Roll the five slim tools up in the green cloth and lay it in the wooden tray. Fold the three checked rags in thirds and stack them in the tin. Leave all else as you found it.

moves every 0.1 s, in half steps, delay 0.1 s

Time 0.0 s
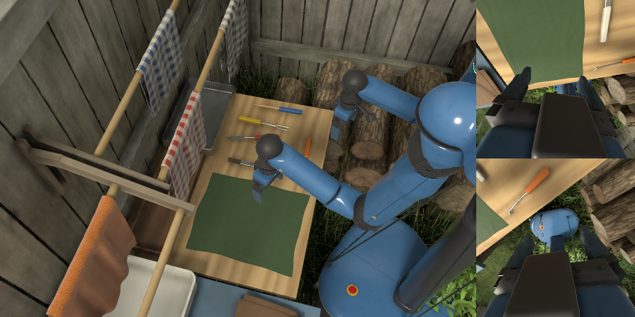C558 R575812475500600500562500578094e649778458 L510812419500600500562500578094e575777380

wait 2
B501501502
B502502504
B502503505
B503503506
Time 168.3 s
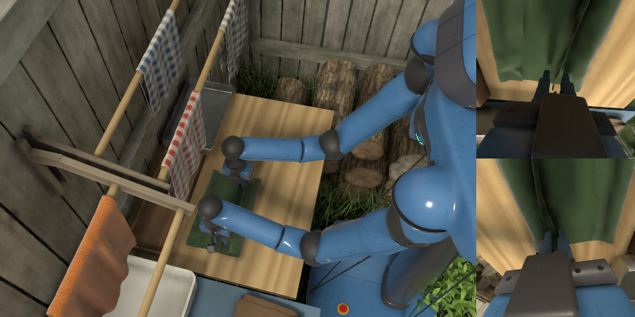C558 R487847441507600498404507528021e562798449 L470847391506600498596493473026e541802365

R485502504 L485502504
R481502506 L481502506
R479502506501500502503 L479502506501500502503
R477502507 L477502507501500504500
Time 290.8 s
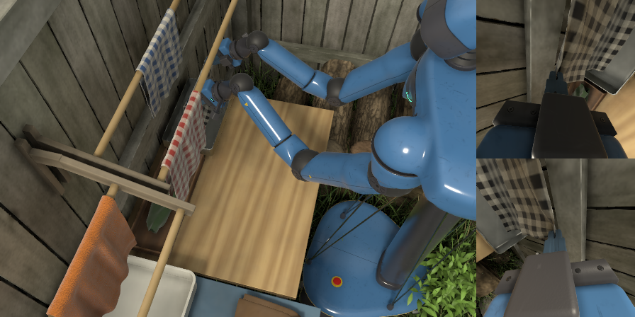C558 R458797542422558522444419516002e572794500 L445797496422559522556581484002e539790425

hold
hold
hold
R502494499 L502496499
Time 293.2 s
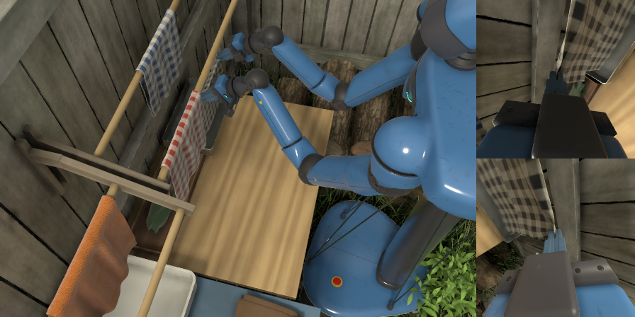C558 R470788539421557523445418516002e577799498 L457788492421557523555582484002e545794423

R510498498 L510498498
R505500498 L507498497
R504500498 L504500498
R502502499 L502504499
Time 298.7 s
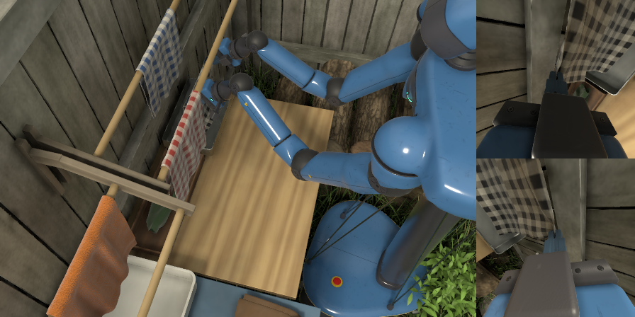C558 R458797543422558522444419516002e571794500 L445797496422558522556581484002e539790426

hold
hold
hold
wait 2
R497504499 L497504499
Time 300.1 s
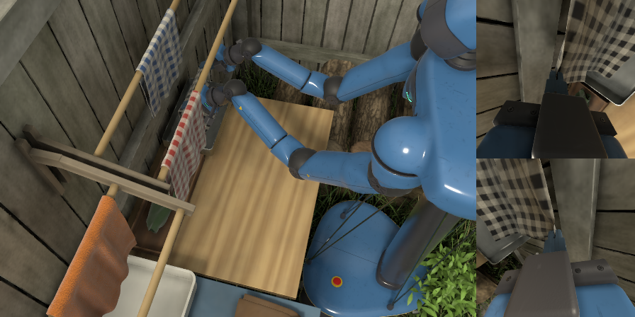C558 R452806544421557523445418516002e570793500 L439806498421557522555582484002e537788426

R481524506502500504500 L481526506502500504500
R483524506 L481524506
R483522506502500504500 L481520506502500504500
R482520508500500504500 L482520508502500504500
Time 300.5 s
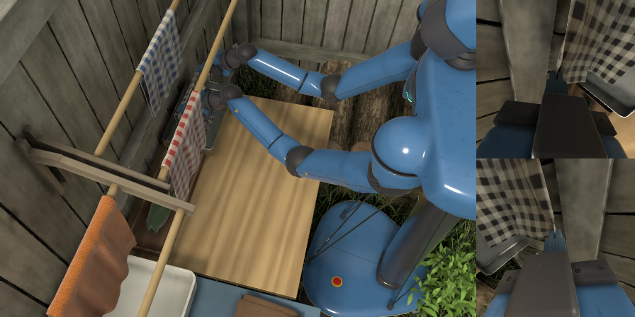C558 R447812546420555523447416515002e567791501 L434812500420555523553583485002e534786427

R481522511500500504500 L482522508500500504500
R481522511502500505500 L481522511501500506500
R481522511502500505500 L481522511502502505500
R481522511502500505500 L481522511502502505500
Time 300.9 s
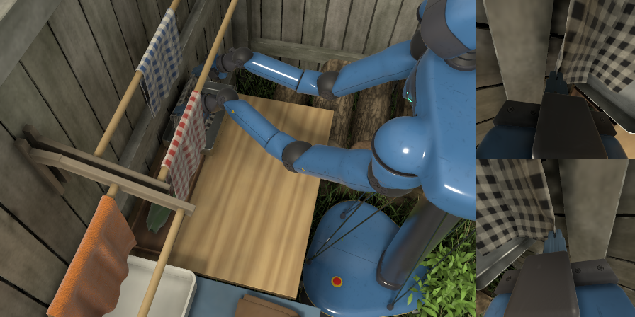C558 R443817548418552524450415514002e565788502 L430817501418552523550585485002e532783429

R481520511502500505500 L480520509502500505500
R483518510 L483520510500498504500
R484518509500500504500 L483516510500500504500
R486514508501500506500 L486514508502500504500
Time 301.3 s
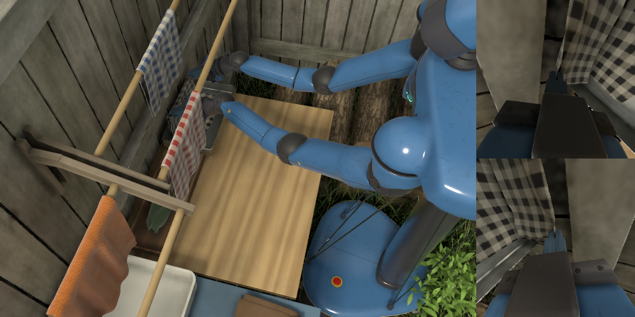C558 R438822551416549524453413513002e560783505 L425822504416549524547587486002e527775433

R490512507 L490512507502500504500
R494506505 L494506505
R496504502501502502500 L497504503
R498500501 L498502501
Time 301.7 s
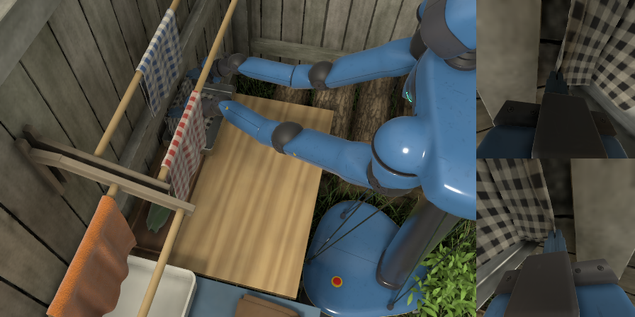C558 R437824552415547524455412513002e558780506 L423824505415547524545588487002e525769436

hold
hold
hold
hold
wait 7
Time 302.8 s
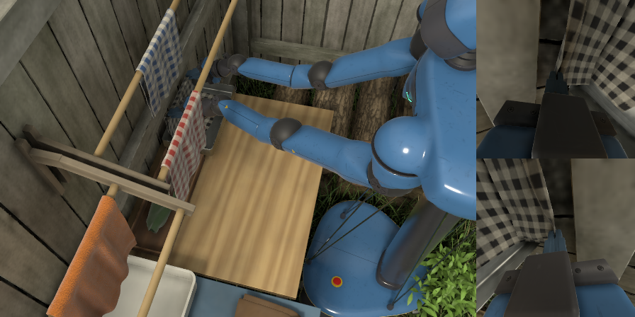C558 R436824552415547525455412513002e558780506 L423824505415547524545588487002e523765437

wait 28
R502502499 L502500499
R504504500499500498500 L504504500
R508506499498500496500 L509506500499500498500
R511508500498500496500 L511508500499500494500
R511510500499500494500 L512510497499500494500
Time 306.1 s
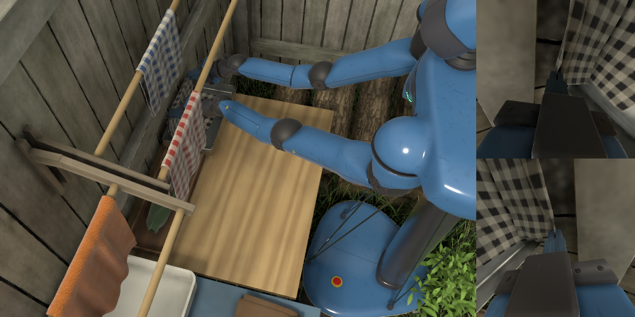C558 R437825552416548525454413514002e559781506 L424825505416549524547587486002e524768437

R510508498499500494500 L512508497498500495500
R511506495498500495500 L512506497498500495500
R513506494498500495500 L512504497498500495500
R514504496499500494500 L513504494498500495500
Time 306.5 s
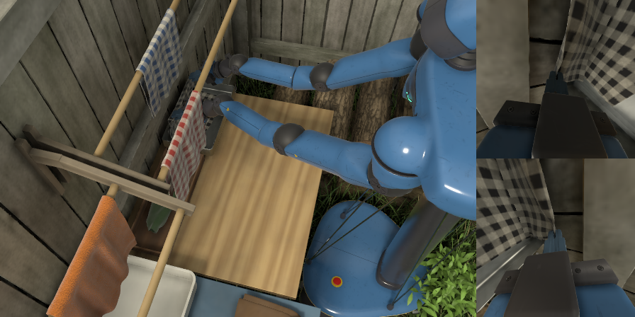C558 R439827551418552524450415515002e560782505 L426827505418552523550585485002e526771435

R514502496499500492500 L513502494499500494500
R515502493497500493500 L515504493499500492500
R516504493497500493500 L515504493499500492500
R517506494499500492500 L517506494497500493500
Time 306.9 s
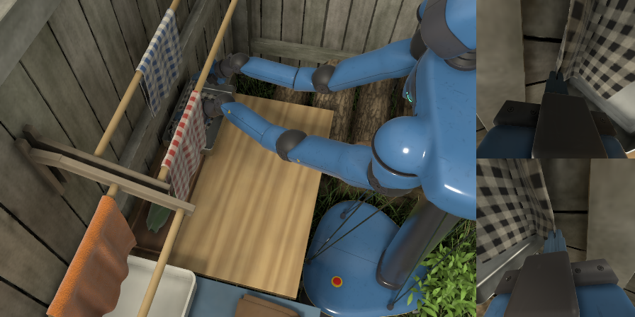C558 R443828550421557523445418516002e562785504 L429828504421558522555582484002e529776433

R517504494498500490500 L517504494497500493500
R516506493498500490500 L516506493498500490500
R518508492498500490500 L516508493497500488500
R518510492496500491500 L518508492497500488500
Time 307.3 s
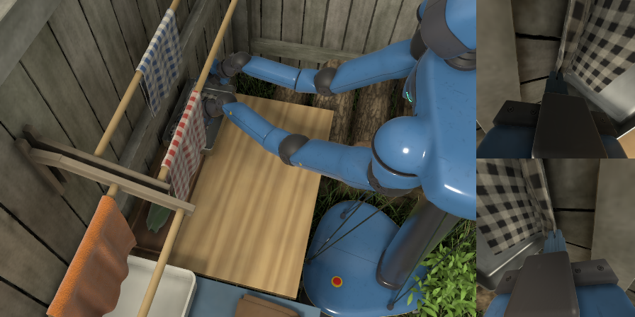C558 R446829549425562522440422517002e563786504 L433829502425562521560578483002e530779432

R521510493495500489500 L521510493497500488500
R521510493497500488500 L521512493497500488500
R521512493497500488500 L519510494497500488500
R518512492497500488500 L518512492497500488500
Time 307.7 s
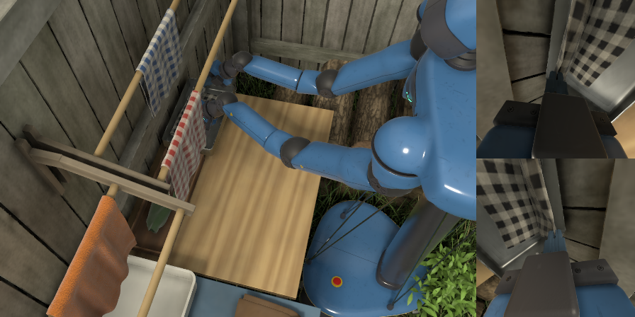C558 R450832548430569521434427519002e564788503 L437832501431569520567572481002e531780431

R518512492497500488500 L516512493497500488500
R518514492497500488500 L516514493497500488500
R516514493497500488500 L516514493496500491500
R516514493497500488500 L516516493496500491500
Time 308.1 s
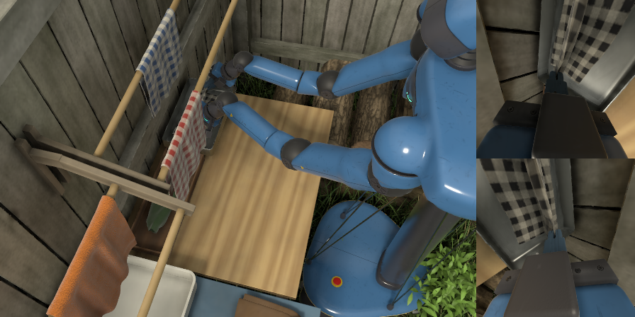C558 R455835546438576519427435521002e565788502 L441835499438576518573565479002e532781430

R516516493496500491500 L515516493497500488500
R517518494496500491500 L515516493497500488500
R517518494498500490500 L515516493498500490500
R515516493498500490500 L515518493498500490500
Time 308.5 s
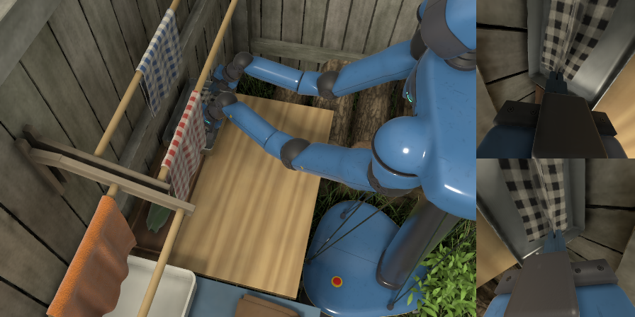C558 R459839544443581517423441523002e565789502 L444839498444581516578559477002e531781430

R515518493498500490500 L512518492496500491500
R511518495498500490500 L511518495498500490500
R513520494496500491500 L512520497498500490500
R513522494496500491500 L511522495498500490500
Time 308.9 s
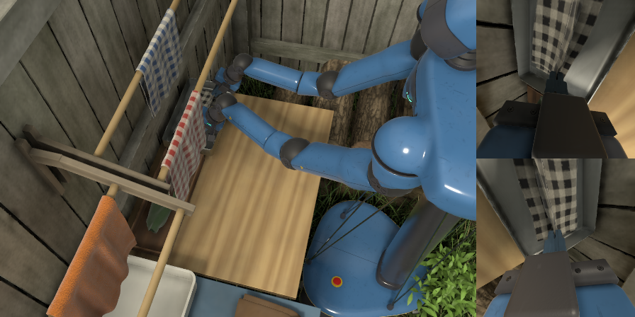C558 R461843543449585515419447524002e564788502 L447843496450585514582552476002e530780430

R514526496498500490500 L513524494498500490500
R511522495498500490500 L511524495496500491500
R509520496498500490500 L509522496497500493500
R507514497 L505514498499500494500
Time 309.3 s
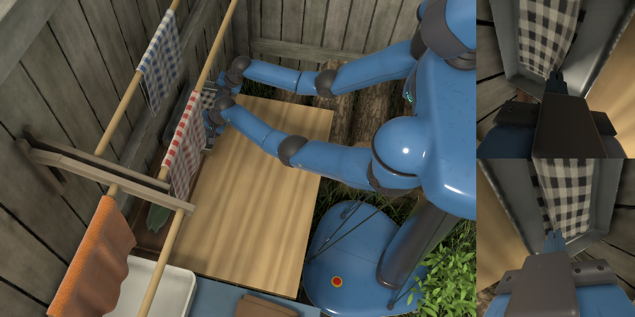C558 R464848542456589513415454525002e563786503 L449848496456589512585546475002e528777432

R505510498498500496500 L504510498
R504506498 L502504499499500498500
hold
hold
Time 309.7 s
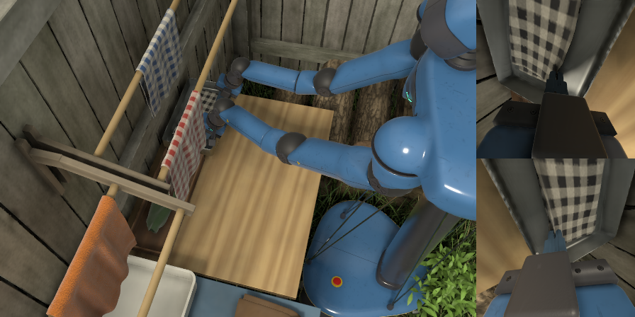C558 R465850542458590512414456525002e562786503 L450850495458590512586544475002e528776432

R502498499500500500510 L502498499500500500510
R502498499500500500515 L502496499500500500515
R504496498 L504496498
R505494498 L505494498
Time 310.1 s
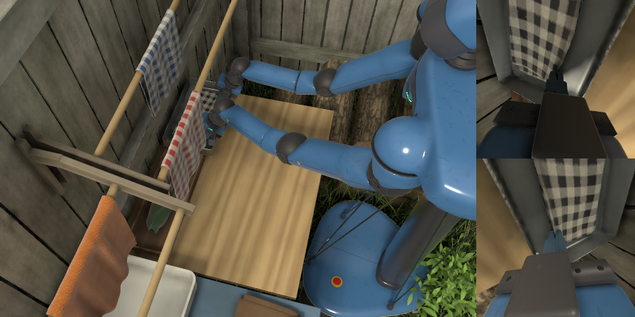C558 R465850542458590512414456525009e563786503 L450850495458590512586544475005e528777432

R505490498 L508492499
R508486499 L508488499
R510482498 L508482499501500502500
R512478497501500502500 L512478497
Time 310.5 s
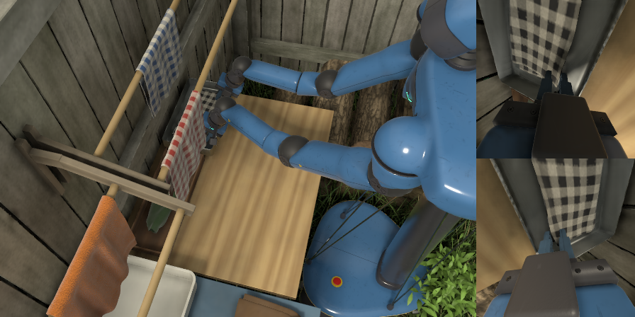C558 R467848541458590512414456525017e565789502 L452848495458590512586544475017e531781430

R514474496 L514474496501500502500
R514472496502500504503 L515472493501500502503
R515468493501500506500 L516468493501500506500
R518464492501500508504 L520466491501500508504
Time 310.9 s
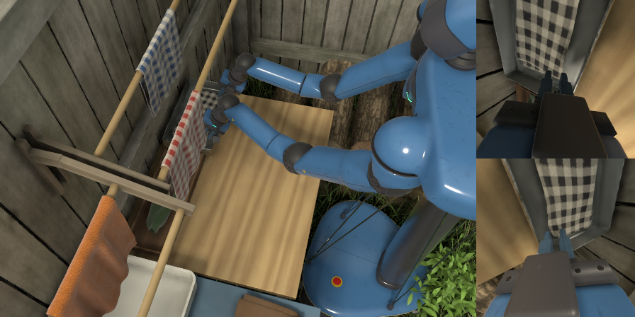C558 R469842540456589513415454525017e570793500 L455842494456589513585546475018e535786427

R521460488503500512500 L525460487503500512500
R524456485505500515500 L528454485505500515500
R524456485505500515500 L528456485505500515500
R520458487505500515504 L525460487505498515504
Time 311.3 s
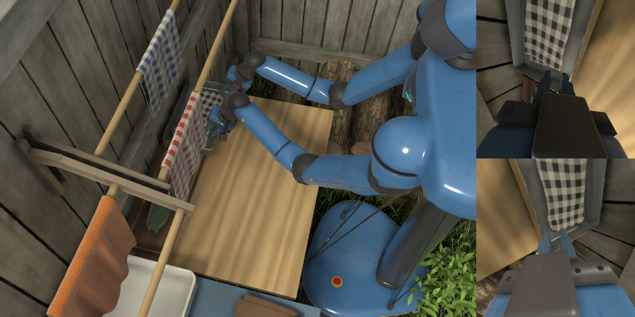C558 R474833538447584515420445524021e578799497 L460833491448584515580555477021e543795421

R516470491503500512500 L519470489503498512500
R510482493503500507500 L512480492501500508500
R504492498502500504500 L505492496
R499496498 L500498500501500502500
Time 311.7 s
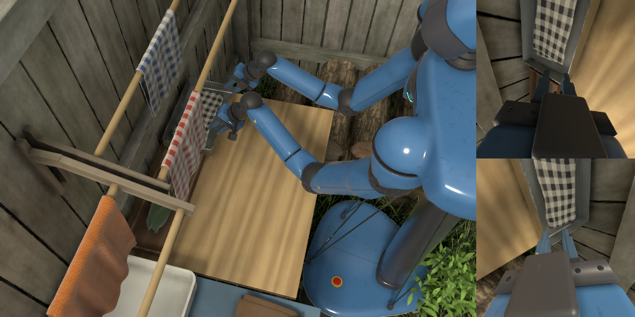C558 R477827536441579517424439522025e582802495 L464827489441579517576561478025e547798418

L500500500
hold
R500500500500500500503 L501500497500500500503
R500498496501500502500 L499498494501502502500
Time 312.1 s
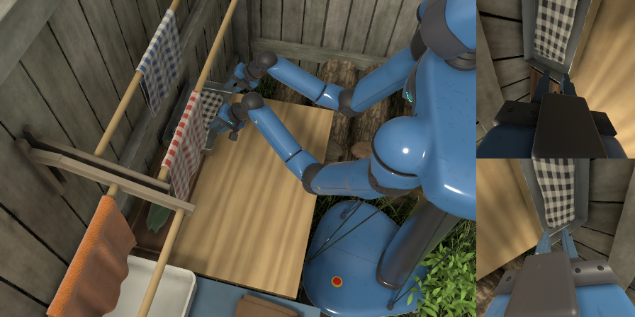C558 R477827536441579517424438522025e583802495 L464827489441579517576562478025e547798418

R500496489502500505505 L498496490502502505505
R497494479504500509500 L495494480506502508500
R495490469504500514503 L495490469509504511503
R494486461506500517500 L493488459511506515500
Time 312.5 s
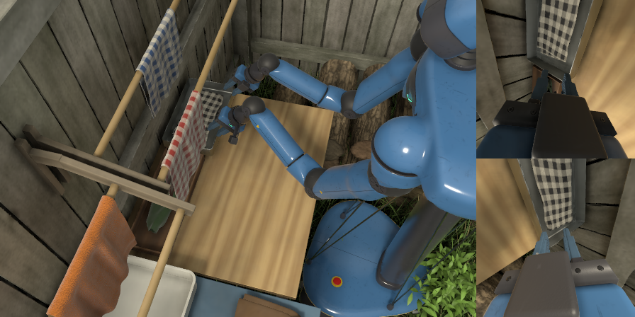C558 R477826533437575519428434521033e584803493 L463826486437575520572566479033e549800415

R493486455507500521503 L491484451513508518503
R490484448506500524500 L490482443514510522500
R489480441505498526500 L488482440515510524500
R489478437507496530500 L489480437516510526500
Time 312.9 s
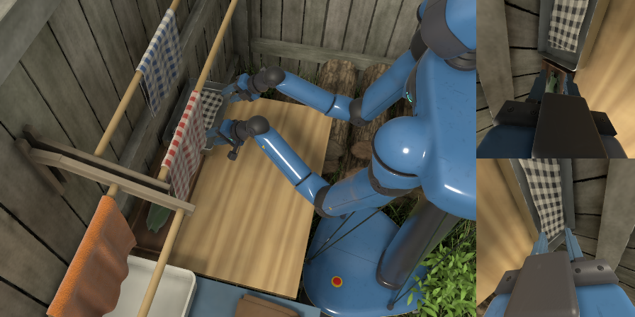C558 R474822520424561522441421517036e593808486 L461822473428561533559579483036e558808399

R490478434506494532505 L489478432515510528505
R489478432504492533500 L488476429514508531500
R489476431504490533503 L488474429512506532503
R488474429504488533500 L488474429510502533500
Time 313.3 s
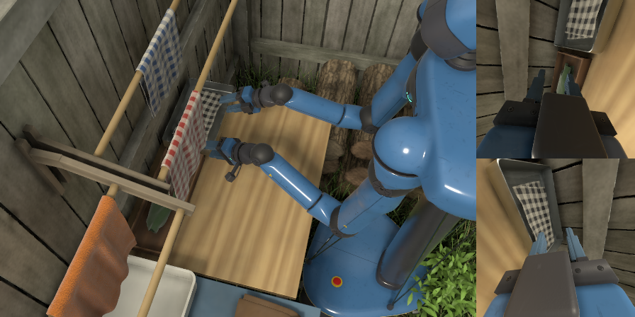C558 R472817505410540520462408511044e602811481 L458817458419540544538592488044e569812386

R489474431504484533503 L488474429510500533503
R489476432506484532500 L489474431510498533500
R490474434506484532503 L490474434509494531503
R490474439507484530500 L492474438507492530500
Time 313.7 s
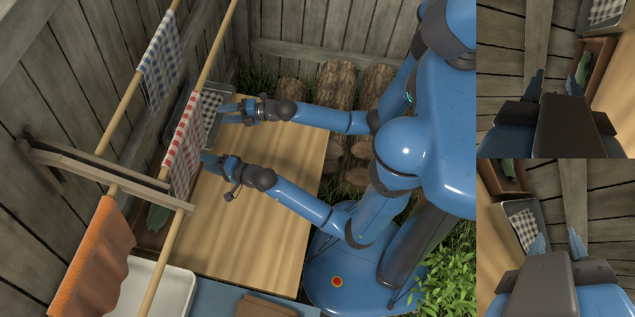C558 R470812492402519511482402505050e606812479 L456812444413519545518598495050e576813380

R492474442506486528500 L492474442506492528500
R493472444507488525500 L493474446507490525500
R494470443507488525500 L494472448507488525500
R495470445507490525500 L495470450507490525500
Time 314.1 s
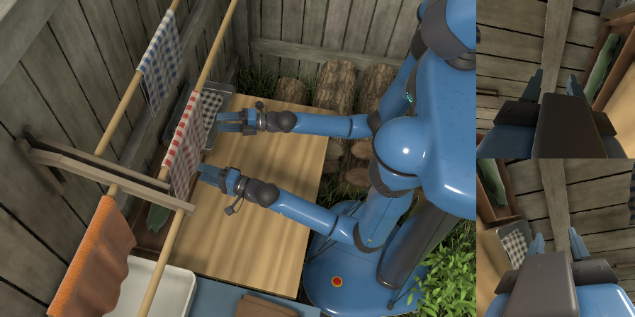C558 R468806480400498502502400499050e607812478 L455806432408498539498600500050e582813377

R497468449508492523500 L496470451508492523500
R497464444509492525503 L497466449509490525503
R496458438510490526500 L498460442510488528500
R497454434510490528500 L499456439512486527500
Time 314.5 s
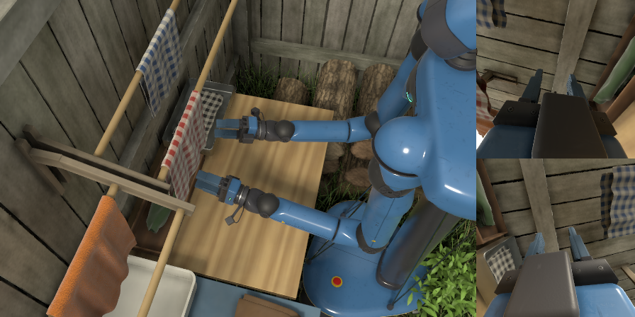C558 R467799468402479494521402494052e605811477 L454799421408478532479598505050e584813377

R498452431511492530500 L498454437513488529500
R498450433511494530500 L499452439513488529500
R499452435510494528500 L500452441513490529500
R498452437510496528503 L501454443512490527503
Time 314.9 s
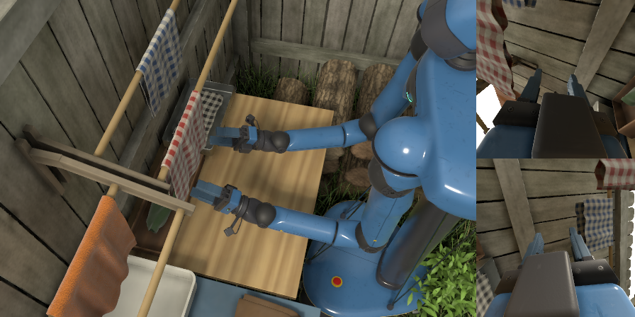C558 R467788453410459486543410488053e600810474 L454789408412456520458590512053e584813378

R499452439510496528500 L500456445514492527500
R498454442510498526500 L500456447513494525500
R500456445509500525500 L500458452511494524500
R500458452505500522500 L503462457510496522500
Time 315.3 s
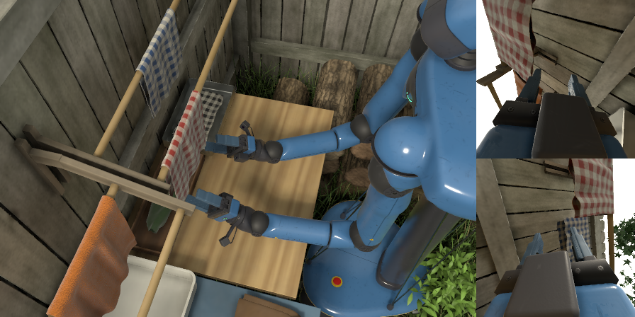C558 R466777439422441481562424482056e590807469 L454778394423436510438577517056e579813379

R500464456505500520500 L503464462509496520500
R501470462506500517503 L501470467507498516503
R500474470504500514500 L501474473506498513500
R499478478502500510504 L502480479505498511504
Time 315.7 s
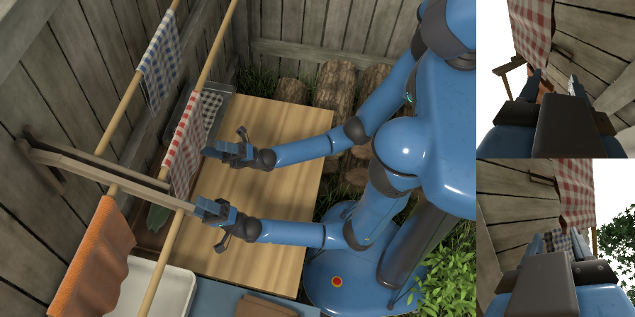C558 R467771431429433479571432479056e585805467 L454772388431427505430568520056e575813379

R500486485501500508500 L501488487503500507500
R500492491 L500494491502500504500
L501496497
hold
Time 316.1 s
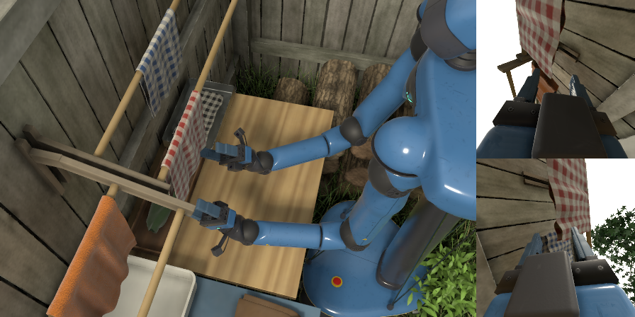C558 R466768428432429479574436479060e582803465 L455770385435424503426564521060e573813379

hold
hold
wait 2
R503492501 L501494497
R506484504 L501486497
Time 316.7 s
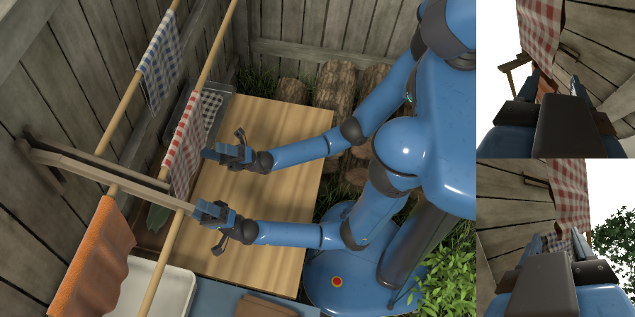C558 R466768428432430478574436479060e582803465 L455770385435424503426564521060e573813379

R506480504 L501484497
R506482504 L501484497
R504482505 L500484496
R503480503 L501482497
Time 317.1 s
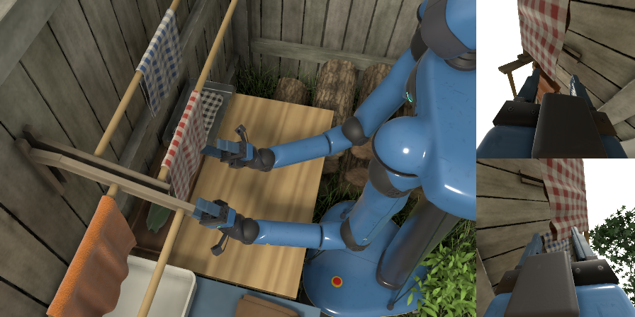C558 R467765429432430478574436479060e584804465 L455767384435424503426564521060e573813379

R503478501 L501480497
R503476501 L500478500
R502474499 L500476500
R500474500 L500476500
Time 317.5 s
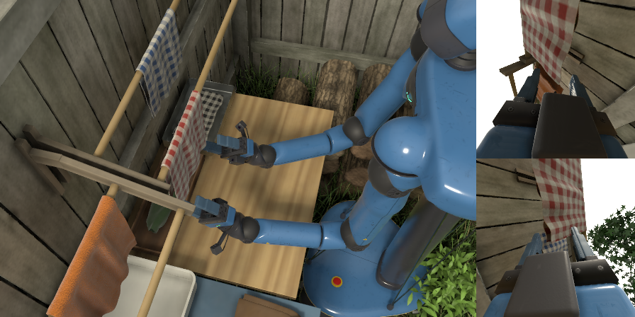C558 R468759429432430478574436479060e584804466 L455762384435424503426564521060e572813379

R500474500 L500476500
R500476500500500500476 L502478499500500500476
R502486499
R503498497500500500460 L504500498500500500460
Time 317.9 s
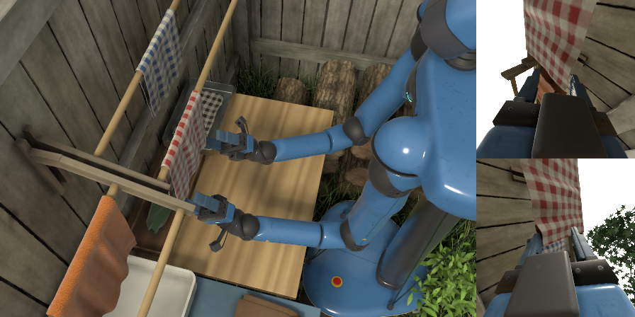C558 R468754429432430478574436479060e584804466 L455757384435424503426564521060e572813379

R505504496500500500460 L504502498500500500460
R503502497500500500460 L504504498500500500460
hold
R500500500
